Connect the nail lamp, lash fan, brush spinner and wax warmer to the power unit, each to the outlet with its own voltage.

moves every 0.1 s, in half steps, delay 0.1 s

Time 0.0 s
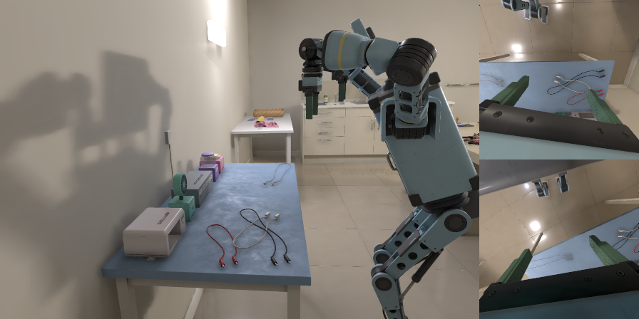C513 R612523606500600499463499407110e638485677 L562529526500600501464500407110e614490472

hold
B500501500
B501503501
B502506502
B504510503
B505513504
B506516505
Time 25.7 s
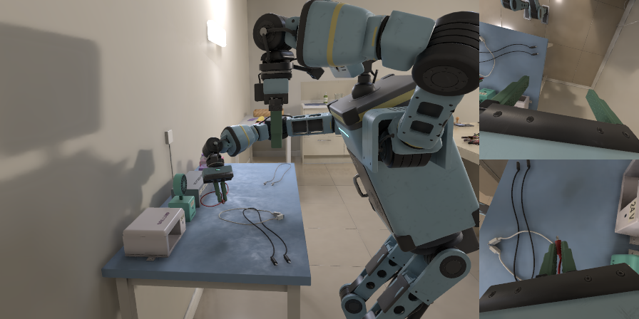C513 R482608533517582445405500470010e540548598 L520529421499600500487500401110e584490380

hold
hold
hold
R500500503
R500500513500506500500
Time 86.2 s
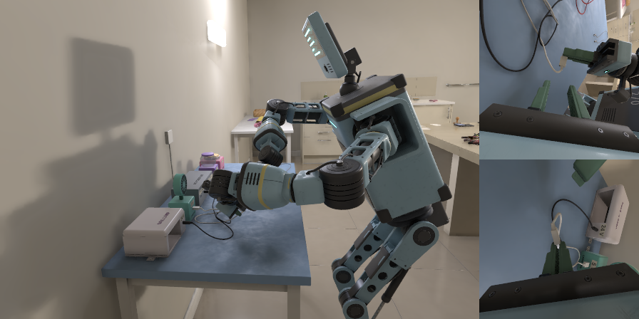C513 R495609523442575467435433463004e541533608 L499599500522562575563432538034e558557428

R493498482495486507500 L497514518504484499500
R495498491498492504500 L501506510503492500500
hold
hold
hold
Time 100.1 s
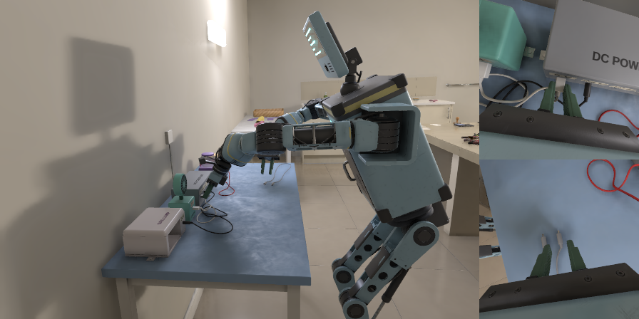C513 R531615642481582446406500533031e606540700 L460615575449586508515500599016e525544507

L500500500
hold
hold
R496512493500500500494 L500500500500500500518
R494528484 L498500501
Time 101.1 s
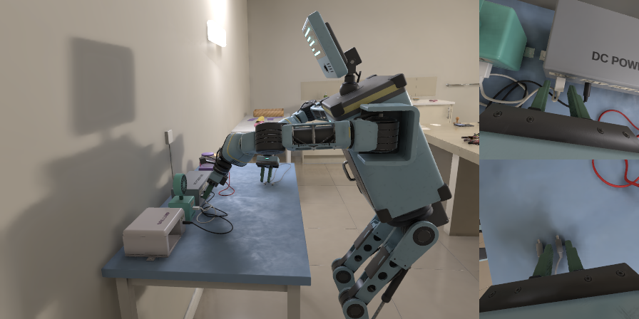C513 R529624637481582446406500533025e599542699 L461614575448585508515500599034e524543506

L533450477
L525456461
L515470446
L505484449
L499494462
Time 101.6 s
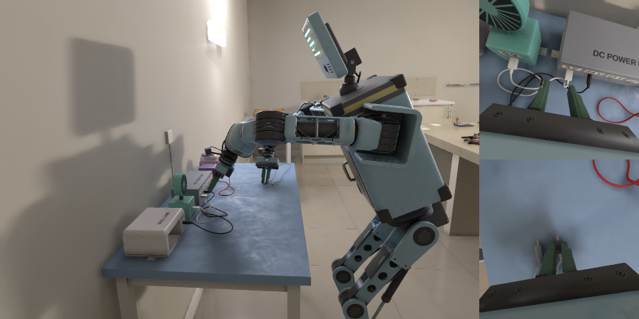C513 R529625636481582446406500533011e598542698 L467603567448585508515500599034e524533494

L499502480
hold
hold
R500488500500502500500
R499472498500504500500
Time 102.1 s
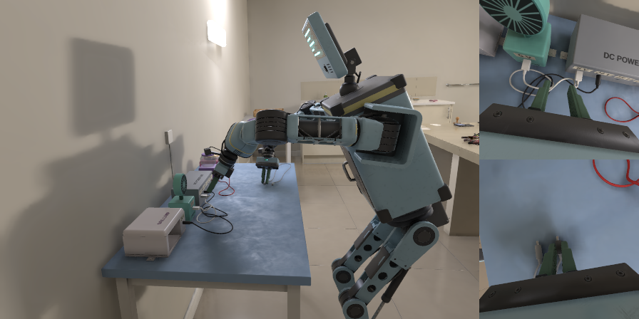C513 R529625636481582446406500533011e598542698 L467603562448585508515500599034e524532489

R492458496500514500500
R486452493500526500500
R473454489500532500500
R459462482500534500500
R448476475500536500500
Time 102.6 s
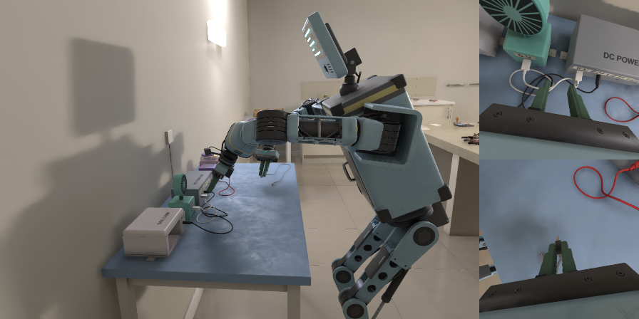C513 R524614634471582451414500552011e601539699 L467603562448585508515500599034e524532489

R444488474500536500500
R443496472500536500500
R441496473498538501500
R441498473498538501500
R443498475500536500500
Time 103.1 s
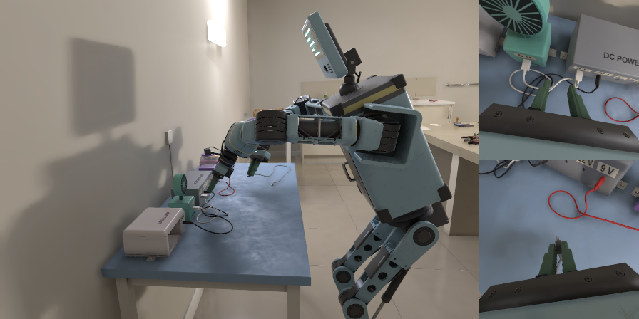C513 R509611627455582464436500577011e588535694 L467603562448585508515500599034e524532489

R443498475500536500500
R444498474500538500500
R445498475500538500500
R445498475500538500500
R445500475498536501500
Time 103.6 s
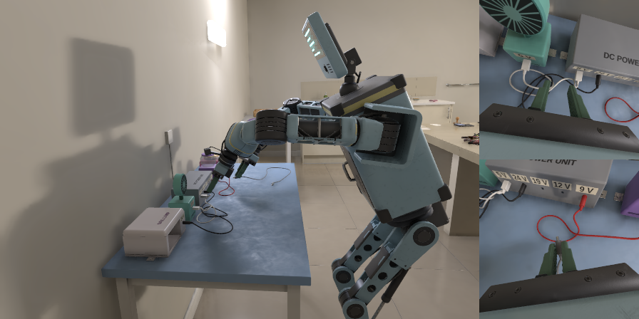C513 R493611620446582481466500594011e572536685 L467603562448585508515500599034e524532489

R445500475498536501500
R445504478500536500500
R443508482500536500500e449508441
R449516488500534500500e455510443
R454520494500530500500e465516451
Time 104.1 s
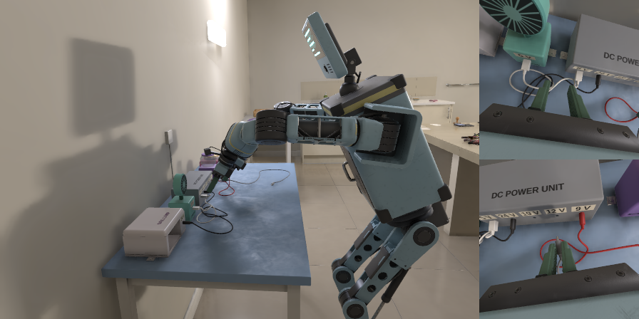C513 R478612614443582500500500600011e558540671 L467603562448585508515500599034e524532489

R464522501500520500500e478516464
R474520503500510500500 L500500500
R486508502
hold
hold
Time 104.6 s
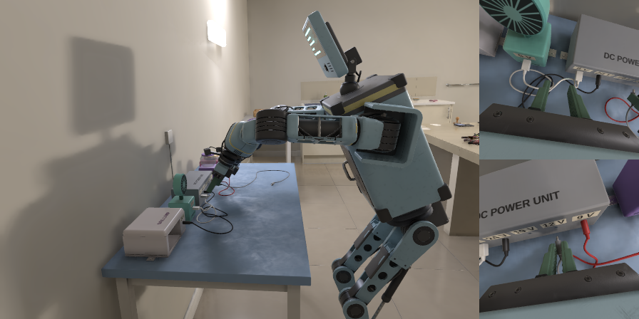C513 R471617614443582507513500599011e552543662 L467603562448585508515500599034e524532490

hold
R497498503500502500500
R494498502
R493496501
R491496502
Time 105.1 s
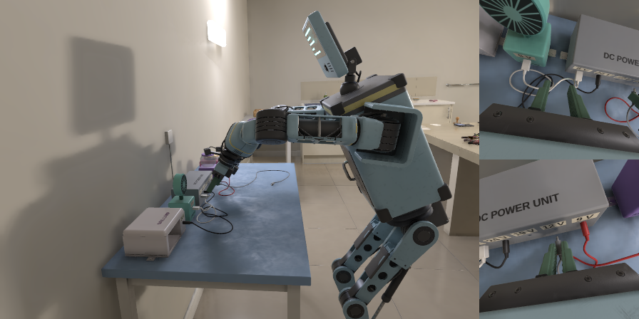C513 R470617615443582508513500599011e552543662 L467603562448585508515500599034e524532489

R484498503
R478500502
R480500504
R484500503
R486498502
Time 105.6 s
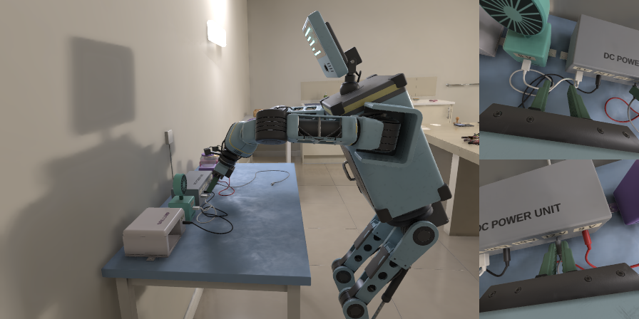C513 R466616615444582508513500599011e551544660 L467603562448585508515500599034e524532489

R481498503
R480498504
R477498504
hold
hold
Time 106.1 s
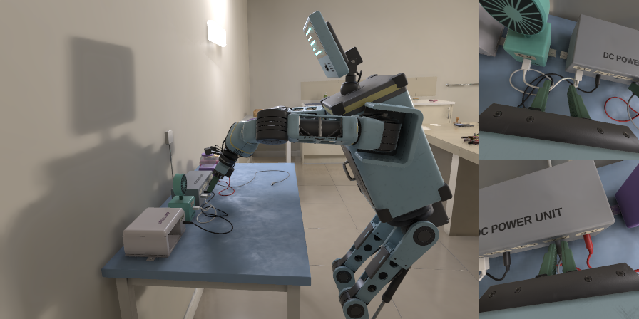C513 R464617615445583508513500599011e550544658 L467602562448585508515500599034e524532489

R494496502
R501496502
hold
hold
hold
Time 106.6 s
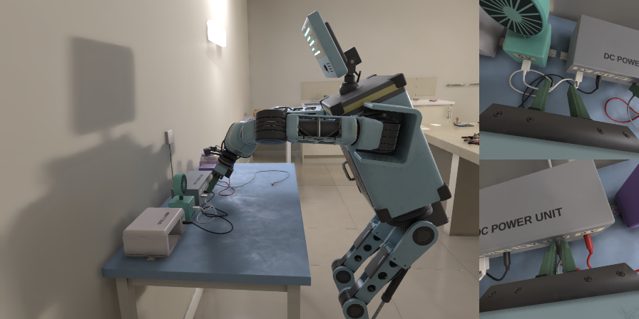C513 R464617615444582508513500599011e550544658 L467603562448585508515500599034e524532489

R500496500501502502519
hold
hold
R503500500
R510490499
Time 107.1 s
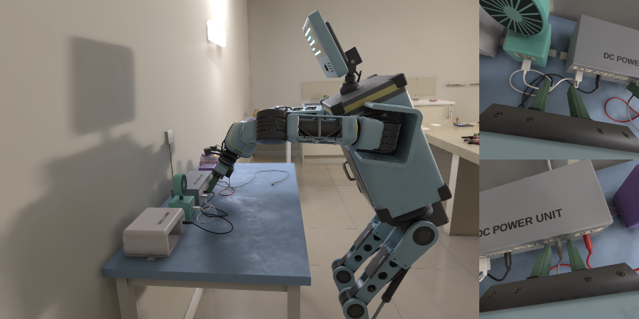C513 R464616615443582509514499599030e550544658 L467602562448585508515500599034e524532489

R520474499500498500500
R533462499500490500500
R544460500500480500500e526466544
R555468504500472500500e538468555
R562478508499466498500
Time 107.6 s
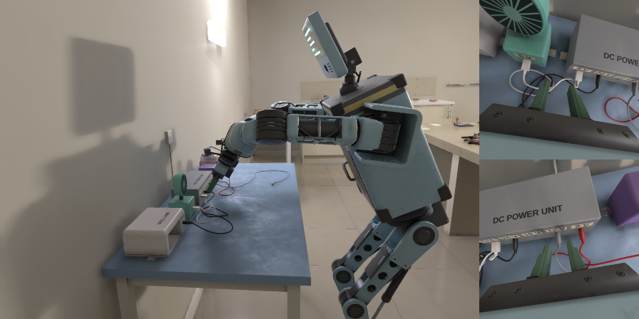C513 R472608615442582503504499600030e554539665 L467603562448585508515500599034e524532489

R565490516499464498500
R569504520500464500500
R566508520500464500500
R565510522500464500500e557496549
R566512523500464500500e558494545
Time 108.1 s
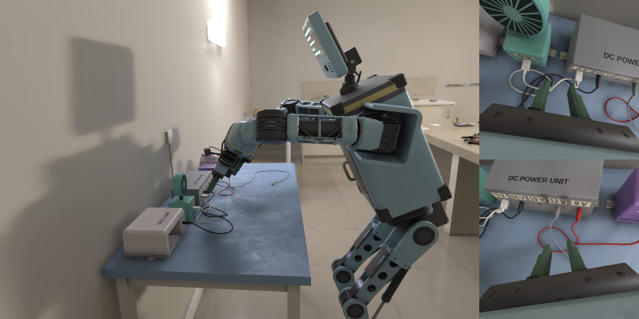C513 R490607620445582483470500595030e569537682 L467603562448585508515500599034e524532489

R566514523499464498500
R566512523499464498500
R569514523502464499500
R568512522500464500500
R568512522500464500500
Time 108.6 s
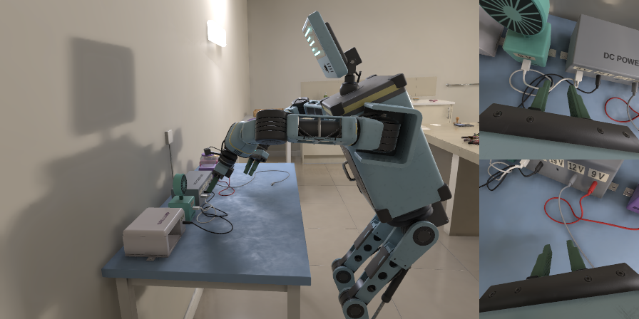C513 R509610626454582466440500580030e585537693 L467603562448585508515500599034e524532489

R567512525500464500500e558504522
R569512523500464500500e559502521
R569512523500464500500
R569512523502464499500
R565512524502464499500
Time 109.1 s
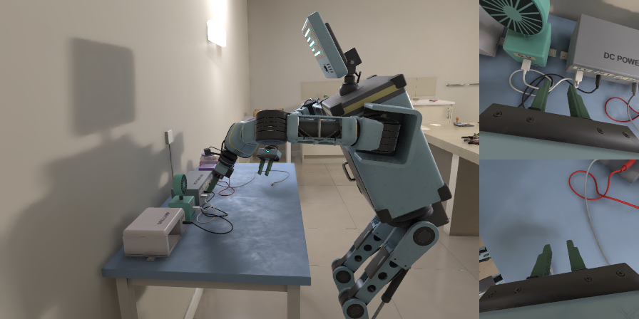C513 R528613633468582452417500556030e602539700 L467603562448585508515500599034e524532489

R559510521500468500500
R545508517500476500500
R530506511500482500500
R515504506
hold
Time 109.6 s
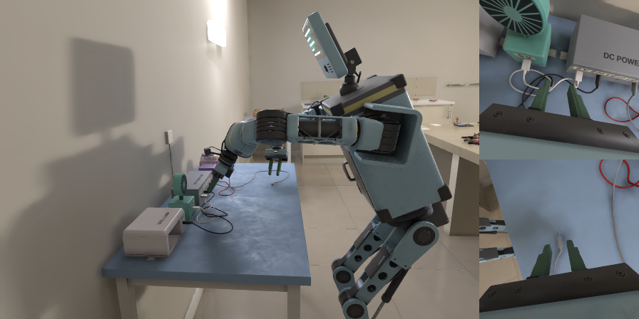C513 R541615637480582446407500536030e614542702 L467603562448585508515500599034e524532489

hold
R497514497500502500494
R496528493500506500500
R491540486500510500500
R489542481500510500500
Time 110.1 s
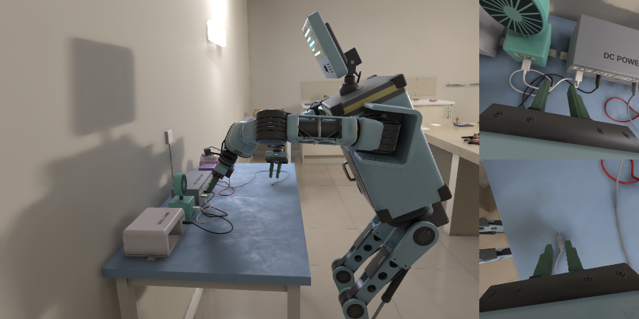C513 R540619636478582447408500538024e613542702 L467603562448585508515500599034e524532489

R492532484
R494518490
R496508495
hold
hold
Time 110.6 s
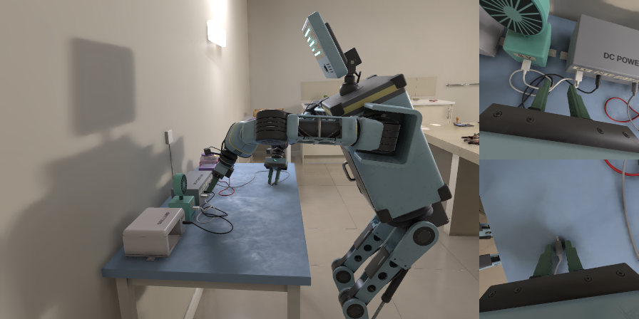C513 R538625633476582447409500541024e607543701 L467603562448585508515500599034e524532489

R500500500500500500476
hold
hold
hold
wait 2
R500484500500502500500
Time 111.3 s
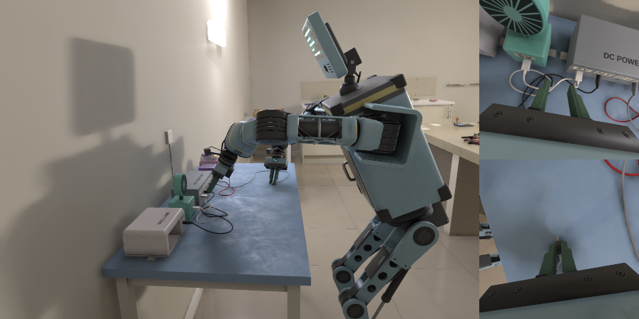C513 R538625633476582447409500541011e607543701 L467603562448585508515500599034e524532489

R498466504500506500500
R490448513500516500500
R477440529500526500500
R463452549500534500500
R450472568500536500500
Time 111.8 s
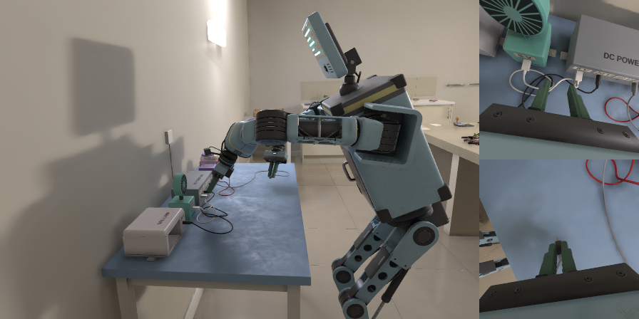C513 R536615636470582451414500552011e613542702 L467603562448585508515500599034e524532489

R442486577500536500500
R442494580500538500500
R442498580500538500500
R442498580500536500500
R443498581500536500500
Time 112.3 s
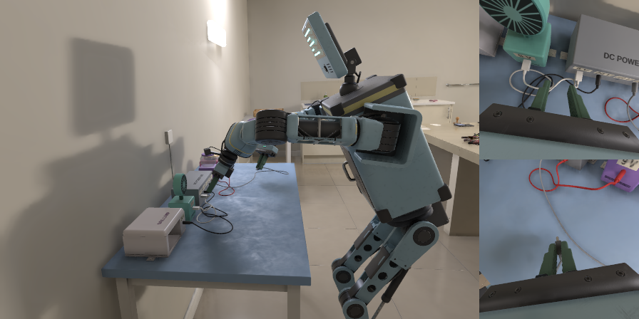C513 R521611657456582464437501578011e614541702 L467603562448585508515500599034e524532489

R443498581501538502500
R443498581501538502500
R444498580500536500500e466488494
R444498580500536500500
R444496580502538499500
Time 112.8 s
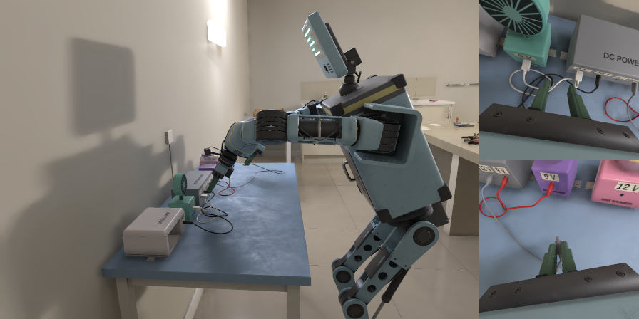C513 R506611679446582481468501595011e607540701 L467602562448585508515500599034e524532489

R444502580502538499500
R442504577501536502500
R440514566501534502500
R443522550500532500500
R452524530500522500500
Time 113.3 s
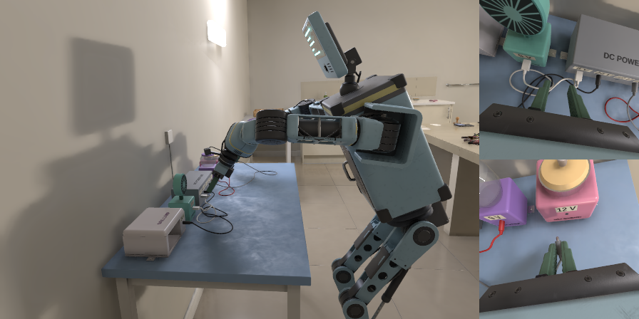C513 R490612700443582501502500600011e594540697 L467603562448585508515500599034e524532489

R466522513500512500500
R483514504
hold
hold
hold
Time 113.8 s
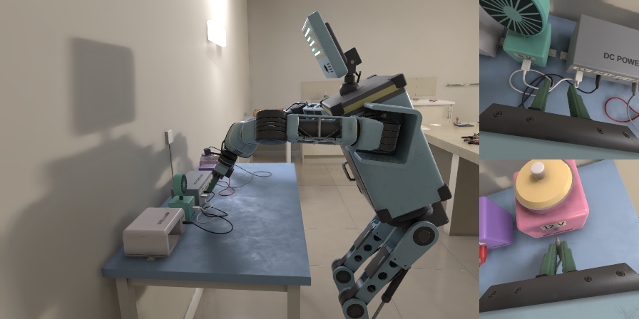C513 R482616704443582507513500599011e585542693 L467603562448585508515500599034e524532489

R494502499502500499500
R488504502
R483504501
R478502502
R480500501501500502500
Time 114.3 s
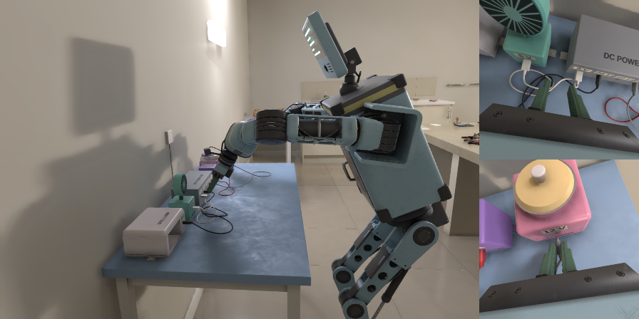C513 R480617705444582507513500599011e582543691 L467603562448585508515500599034e524532489

R486500502
R486498502
R481498503
R480498501
R478498502
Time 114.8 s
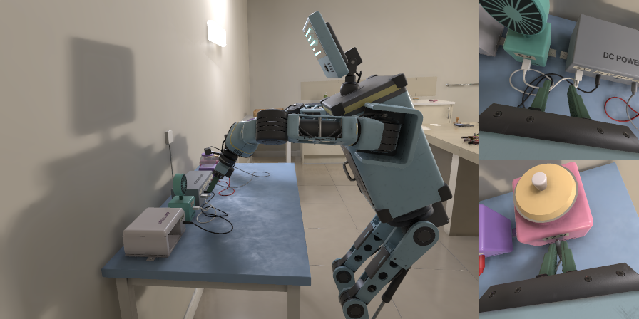C513 R477617705444583508513499599011e579544689 L467602562448585508515500599034e524532489

hold
hold
hold
R494500499
R502500499e507488505
R503500497e504490505
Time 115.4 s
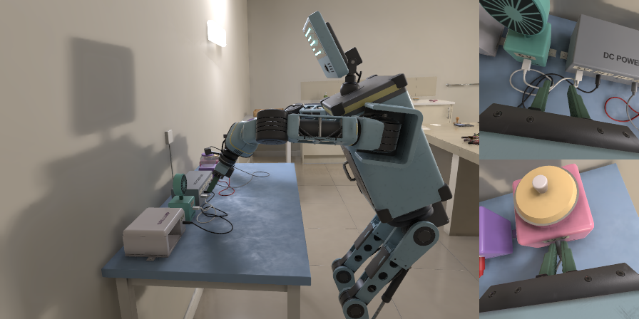C513 R476617705444583508513499599011e578544689 L467602562448585508515500599034e524532489

R503500497500500500500
hold
hold
R500500497500500500518
hold
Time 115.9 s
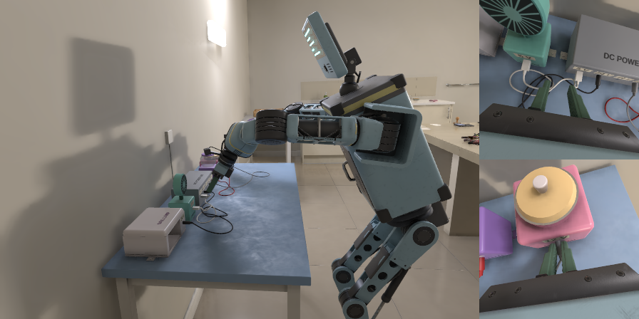C513 R476617705443582508513499599011e578543689 L467603562448585508515500599034e524532489

hold
R503496497
R512484498
R525468495
R542444494
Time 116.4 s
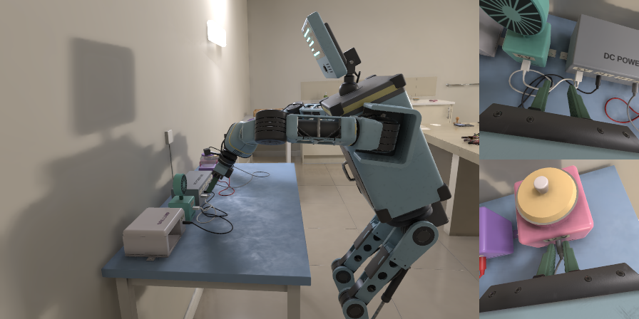C513 R477615705443582508513499599023e579542689 L467603562448585508515500599034e524532489

R550432495499500498540
R551428496499500498540
R550430495500498500540
R540444495500498500531
R527460495
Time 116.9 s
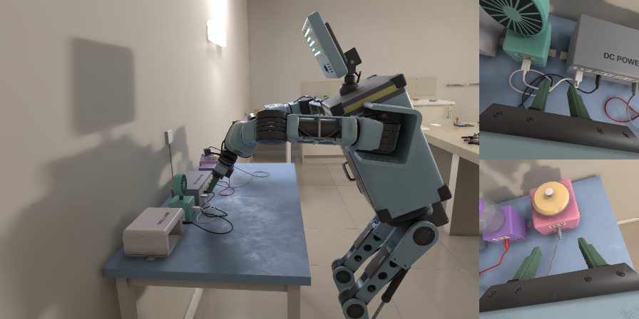C513 R490597703443582508513499599078e595535697 L467603562448585508515500599034e524532489

R513480497
hold
hold
hold
hold
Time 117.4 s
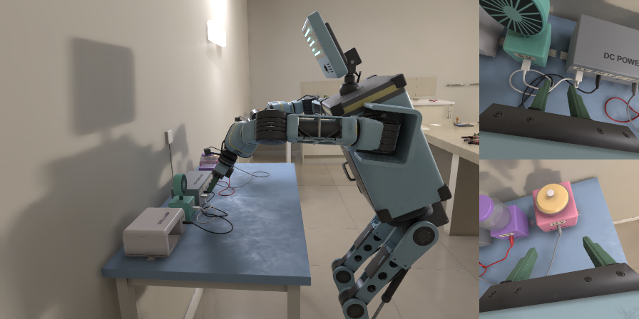C513 R493593703443582508513499599088e600534698 L467603562448585508515500599034e524532489

hold
R500500500
hold
hold
hold
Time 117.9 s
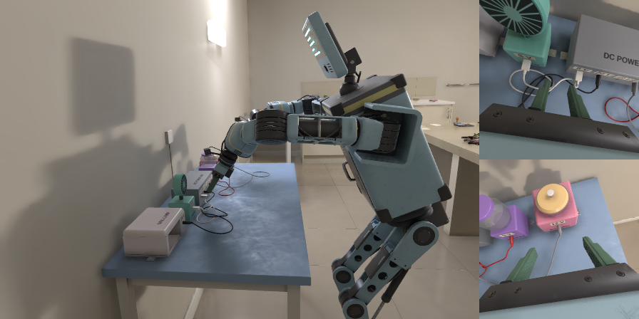C513 R493593703443582508513499599088e600534698 L467603562448585508515500599034e524532489

done
